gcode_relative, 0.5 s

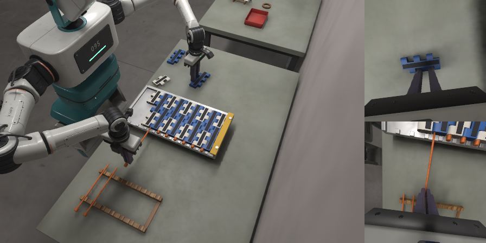R 389 -231 915, 0 0 -100, 100 2 0, 5. L 411 334 865, 0 0 -100, -14 -99 0, 19. Base. Camera 796 -577 1827, -27 53 -80, 90 45 0

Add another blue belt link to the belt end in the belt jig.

T1 G91 G1 X-0.6 Y20.9 Z-0.1 A0.0 B0.0 C0.0 S0.0
T2 G91 G1 X0.0 Y0.0 Z0.0 A0.0 B0.0 C0.0 S0.5
